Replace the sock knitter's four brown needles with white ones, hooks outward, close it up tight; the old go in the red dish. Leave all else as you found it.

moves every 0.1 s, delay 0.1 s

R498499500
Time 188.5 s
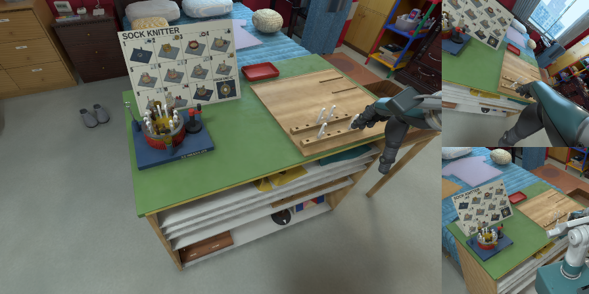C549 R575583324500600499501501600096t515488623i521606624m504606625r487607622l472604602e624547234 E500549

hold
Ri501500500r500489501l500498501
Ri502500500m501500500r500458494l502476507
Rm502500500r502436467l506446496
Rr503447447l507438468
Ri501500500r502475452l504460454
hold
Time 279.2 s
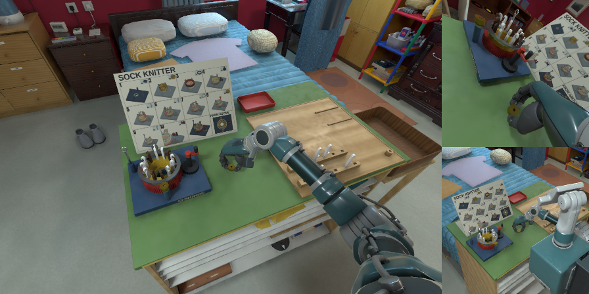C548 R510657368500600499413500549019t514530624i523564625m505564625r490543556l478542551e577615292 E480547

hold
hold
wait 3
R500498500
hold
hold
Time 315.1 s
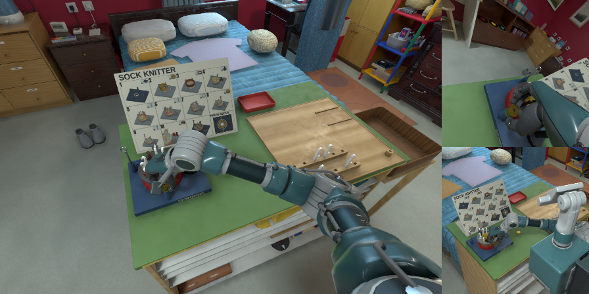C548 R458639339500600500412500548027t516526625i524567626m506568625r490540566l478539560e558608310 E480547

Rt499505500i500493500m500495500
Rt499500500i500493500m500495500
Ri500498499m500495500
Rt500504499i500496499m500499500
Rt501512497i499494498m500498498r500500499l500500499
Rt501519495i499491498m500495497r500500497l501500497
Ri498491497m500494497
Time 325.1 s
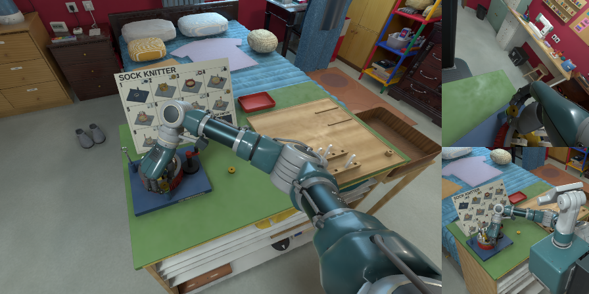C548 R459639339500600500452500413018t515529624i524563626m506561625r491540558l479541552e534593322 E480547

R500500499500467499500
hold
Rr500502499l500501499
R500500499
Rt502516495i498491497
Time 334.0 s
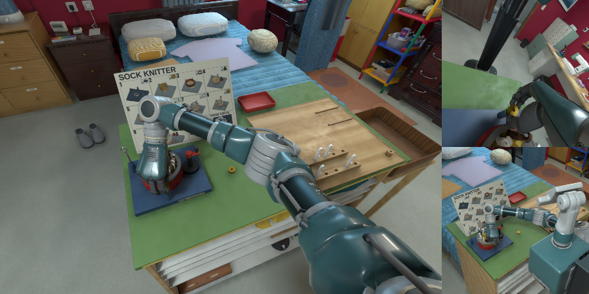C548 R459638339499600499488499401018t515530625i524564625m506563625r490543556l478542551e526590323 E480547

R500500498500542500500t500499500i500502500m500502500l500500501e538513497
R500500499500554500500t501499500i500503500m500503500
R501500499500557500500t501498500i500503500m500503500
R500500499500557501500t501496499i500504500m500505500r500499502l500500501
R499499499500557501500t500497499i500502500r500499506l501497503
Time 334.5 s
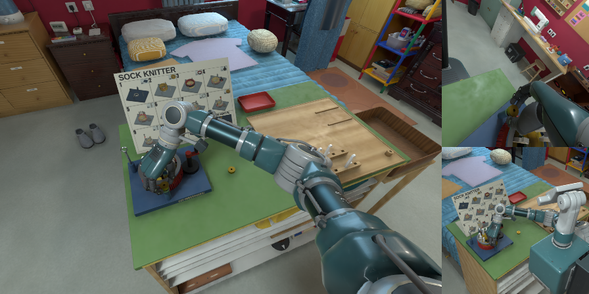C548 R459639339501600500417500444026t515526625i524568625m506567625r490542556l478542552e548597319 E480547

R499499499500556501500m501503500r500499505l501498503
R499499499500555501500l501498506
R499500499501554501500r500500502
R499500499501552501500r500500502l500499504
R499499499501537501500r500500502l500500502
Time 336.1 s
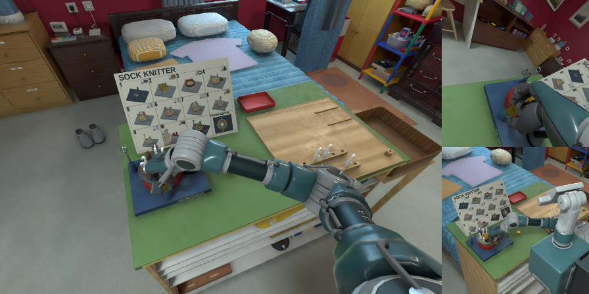C548 R458638339499600501412499548021t515527625i525563626m507563626r490540566l478539559e560605311 E480547

Rt501515496i498496498m499495497r500500497l501500498
Rt502518495i498495498m499493497
Ri499494498r500500497l501500497
R499500499500492499500t502517495i499492497m500492497r500500497
R499500499500473499500r500500497l500500498
R499500498500456499500m500492497r500500497l500500498
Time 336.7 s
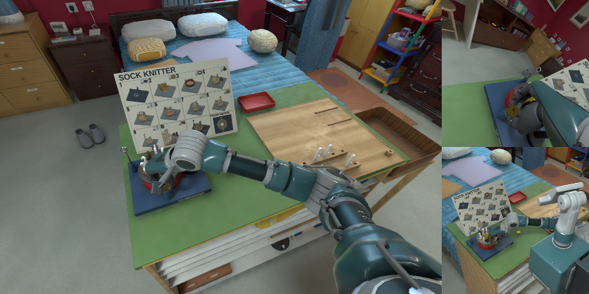C548 R458639339500600500409500541018t515529624i524563625m506562625r490540562l479540556e560603313 E480547

R500500498500448500500t501518495i499491498r500500497l500500498
R500500498500446500500l500501498
R500500498500445500500r500501497l500501498
R499500498500444500500m500491497l500501498
R500500498500443500500
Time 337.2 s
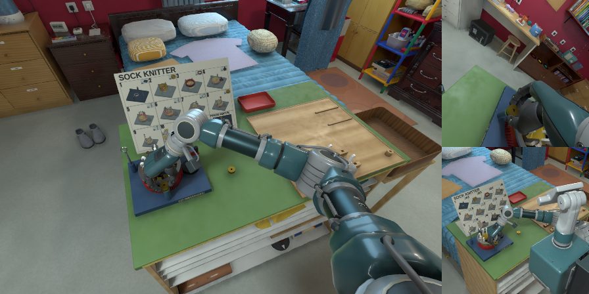C548 R458638339500600500411500454018t515529624i524563626m506562625r490541558l479541553e549596320 E480547

R500500498500443500500
R500500498500443499500r499501499l500501499
R500500498501448499500
R500500498500467499500
R500500498500487500500m499492497r500502499
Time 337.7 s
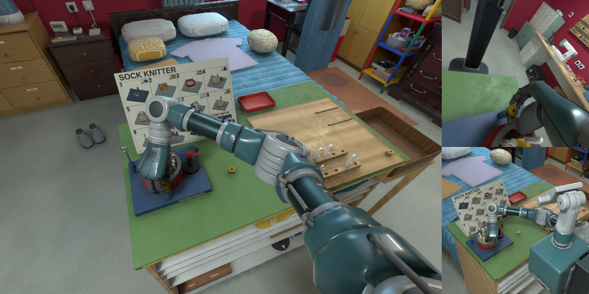C548 R459638339500600499477499403018t515529625i524562626m506561625r490542556l478542551e530590323 E480547

hold
hold
Rt501518495m500493497
Rt501509498i499496499m500497499
R500500498501504499500t500499500i500501500m501500500
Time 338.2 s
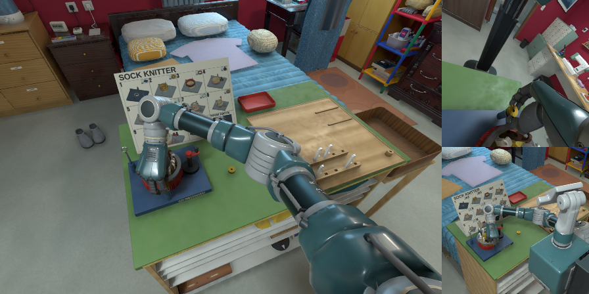C548 R459638339500600499489499401018t515528625i524562626m506561625r490543556l478542551e527589323 E480547

R500501499501522500500m500501500
R500501499501542500500t500499500i500502500m500502500
R501500499500555500500t500499500i500503500m499503500e551516494
R500499499500557501500t501498500i500504500m500503500
R500499500500557501500t501496499i500505500m500506499r500498503l500500502
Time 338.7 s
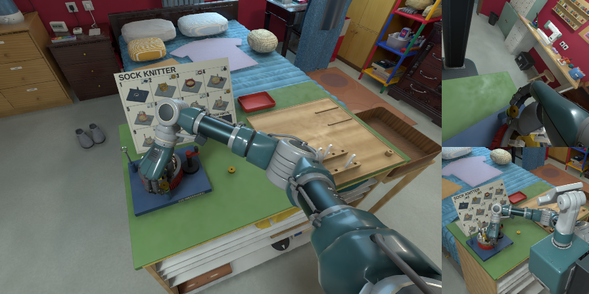C548 R459639339501600500430501429025t515526625i524566626m505565626r490543556l478542551e544595321 E480547

R499499499500557501500t500498500m501506499r500499503l501498505
R499498499500557501500m501503500r500498507l500499503
R498498498500555502500t500501500r500499503l501498505e526518482
R498499499501554502500m500499500r500497504l500499504e514524480
R498499499501553501500r500498503
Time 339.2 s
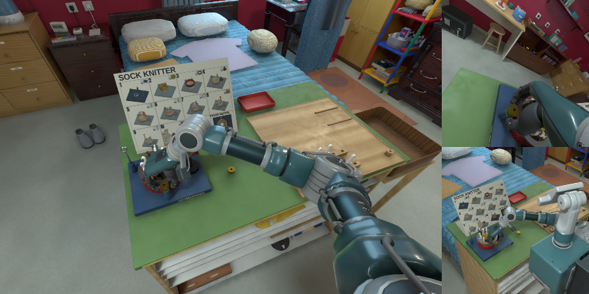C548 R458639339501600499401501516030t515524625i524569626m507570626r490541562l478539557e559603313 E480547

R498498499501538501500r500500504
R499498499501518501500r500501503l501500501
R500499500
hold
R499499499500500500500
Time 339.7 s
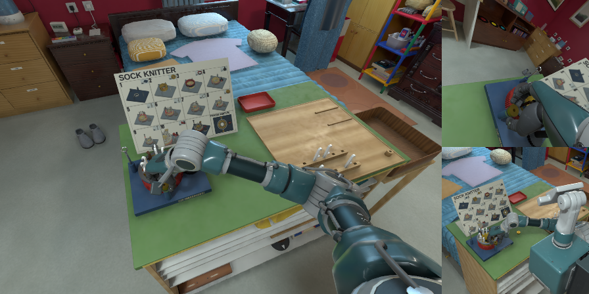C548 R458639339500600500412500548030t515524624i524569626m506569625r490540566l479539559e559607311 E480547

Rt500505500i500495500m500496500
Ri500494500m500495500
Rt500505500i500494500
Rt500505500i500494500m500495500
Rt500499500m500499500
Rt500506498i499496499m500497499
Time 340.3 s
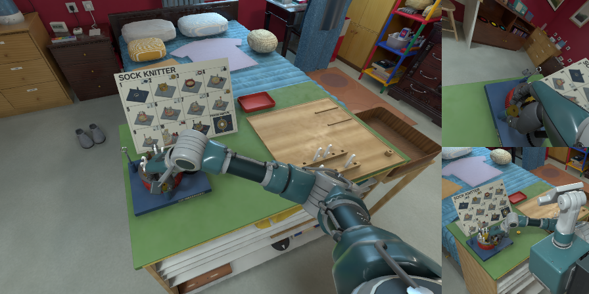C548 R458638339500600500412500548021t515528625i524562626m506565626r490540566l479539559e559607311 E480547

Rt501513496i499494497m500495497r500500497l500500498
Rt502519494i498492497m500492497
R500499499500492500500r500500497l501500497
R500499499500473500500r500500497
R499499499500456500500i499491497m499492497r500500497l501501498
R499499499501448500500t501516495r500500497l500500498
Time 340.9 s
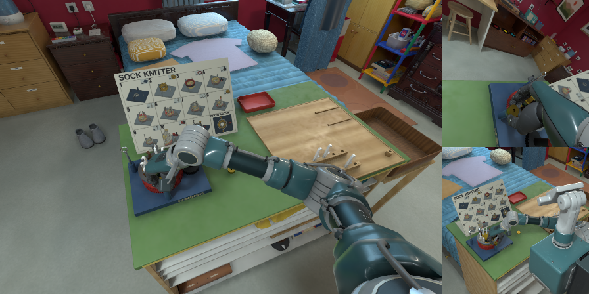C548 R458639339500600500402500518018t516530624i524563626m506564625r490540562l479540556e559603313 E480547

R499499499501446500500
R499499499500445500500t500516495r500500497l500500498
R499499499500444500500
R499499498500443500500
R499499498500443499500t499517495r500501498l500501498
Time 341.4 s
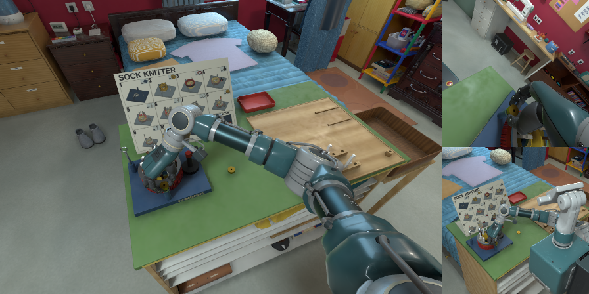C548 R458639339499600500421500438018t516530624i524562625m506563625r491540558l479540553e549597319 E480547

R499499498500443499500
R499499498500447499500
R500499498500466499500r499501499l500501499
hold
hold
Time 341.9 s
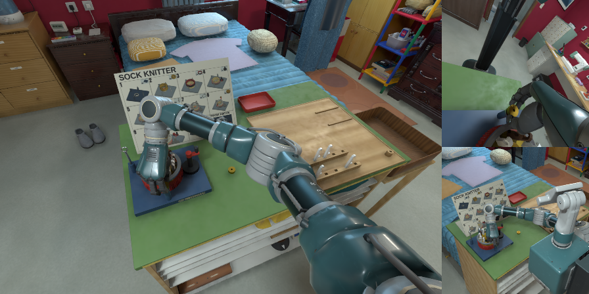C548 R459638339499600499488499401018t516530624i524562625m506563625r490541556l478541551e527589323 E480547

Rt499516495i498493498m500493497r500501500
Rt500508498i499497499m500497499
R499499498500504500500t501500500i500501500m500500501r500499500
R499500498500522500500t500499500m500501500r500499500
R499500499500542500500t500499500i500502500m500502500
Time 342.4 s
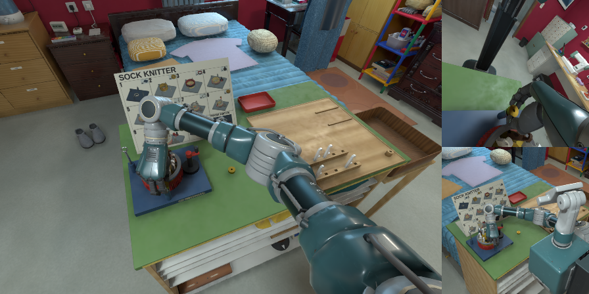C548 R459638339500600500478500403021t516527625i524563625m506564626r490541556l478542551e529591323 E480547

R501500499500554500500t500499500i500502500m500503500e549517494
R501499499500556500500t501498500i500503500m500504500
R500499499500556501500t501497500i500503500
R499499499500556501500i500504500r500500502l500499501
R499500499500556501500t500499500m500501500r500499505l500499504
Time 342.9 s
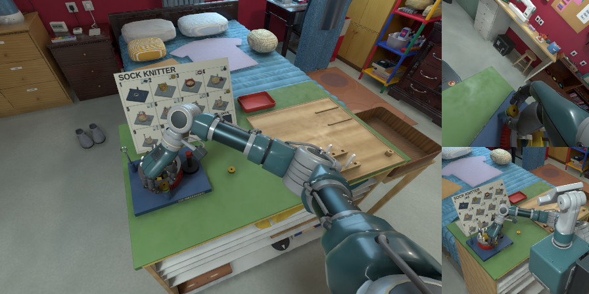C548 R458638339501600500408500461028t516524625i524567625m506568625r490541557l478541551e552598318 E480547

R499500498500555501500t499500500l500499503e526515484
R499500498500555501500l501499505e513524480
R499499499500553501500r500500502l500500503
R499499500501537501500i499500500r500500502l500500503
R499499500501517500500r500500502l500500502
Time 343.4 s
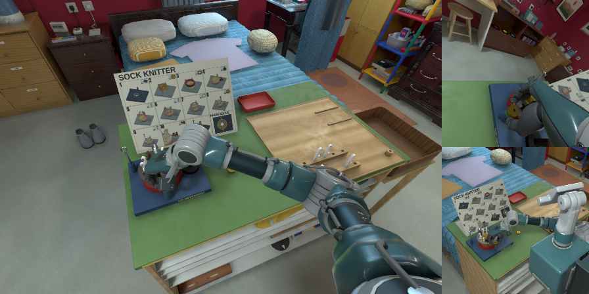C548 R458638339499600499409499542030t515524625i524569625m506569625r490540562l478540557e559606311 E480547

Rr500500502
Rr500500502
Rr500500502l501500501
Rt500506500i500495500m500495500r500500502l501499501
hold
Ri500495500m500495500
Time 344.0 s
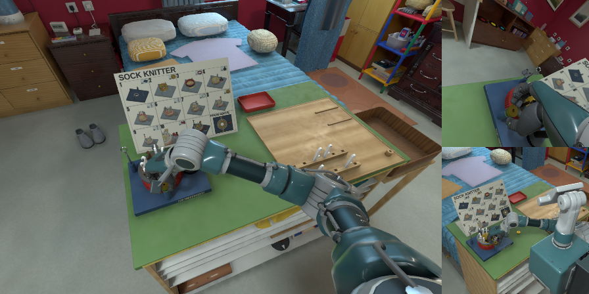C548 R458638339499600500412499548028t515525625i523568625m506568625r490540565l479540559e558608310 E480547

Rt500500499i500495500m501495500
Ri500499500m501495500
Rt500503499i500499499m500499499
Rt501511498i500497499m499498498r500501499l500500499
Rt501516496i499494498m499496497r500500497l500500497
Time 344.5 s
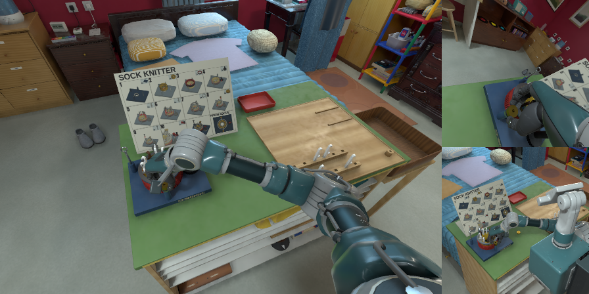C548 R458638339500600500412500548020t515528624i524564625m506563625r490540566l479539559e558608310 E480547

R500500498500490500500t501514497l501500497
R499500498500470499500m500495498r500500497
R499500499500452499500t502512497i499493498r500500497l501501498
R499500499500445500500t502513497m500494498l500500498
R500500499500443501500t502515496i499492498m500493498r500500497l500500498
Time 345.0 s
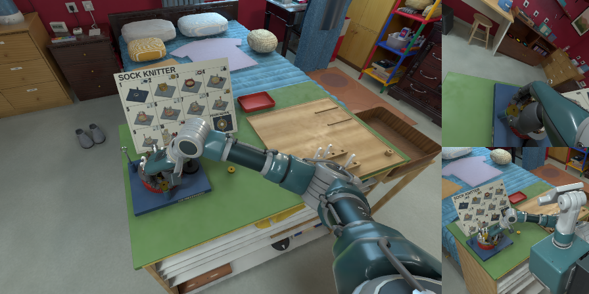C548 R458638339501600500400501505019t515530624i523564625m506563625r490540562l479540556e558603313 E480547

R500500498500443500500t502516495i499491497m500493497r500500497l500500498
R499500498500443500500t502516495l500501498
R499501498500443500500r500501498l500501498
R499500498500443500500
R500500498501443500500
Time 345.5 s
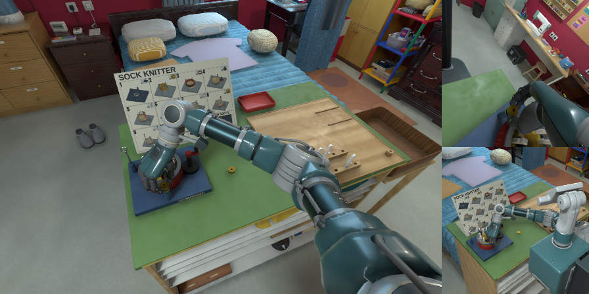C548 R458638339500600499448499414018t515530624i524563625m506562624r491540558l479540552e537594322 E480547

R500500498501453500500t502517495r499501499l500501499
R500500498500474499500
hold
R500500498501499500500r500501499l500501499
R500500498501500500500
